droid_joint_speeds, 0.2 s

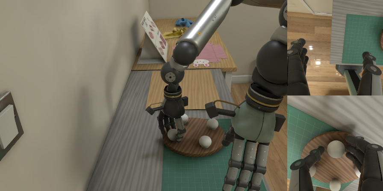R joints 105 -6 -139 68 -45 31 -131, 613 -4 49, 1 1 -100, 52 -86 0, 50, tips 0 -34 145, 23 33 146, 0 33 147, -23 33 147. L joints 141 65 -134 125 -72 6 -125, 485 346 221, 26 -1 -97, 0 -100 1, 126, tips 0 76 145, 23 -74 147, 0 -74 147, -23 -74 147. Torso joints 720. Base. Camera 599 802 617, 12 -88 -45, -99 -10 -7

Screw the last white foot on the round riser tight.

[0.01, -0.02, -0.02, -0.01, 0.02, 0.04, -0.09, 0.61, 0.000, 0.000, 0.000, 0.000, 0.000, 0.000, 0.000, 0.000, 0.000, 0.000, 0.000, 0.000, 0.00, 0.00, 0.00, 0.00, 0.00, 0.00, 0.00, 0.00, 0.000, 0.000, 0.000, 0.000, 0.000, 0.000, 0.000, 0.000, 0.000, 0.000, 0.000, 0.000, 0.000, 0.000, 0.000, 0.00]
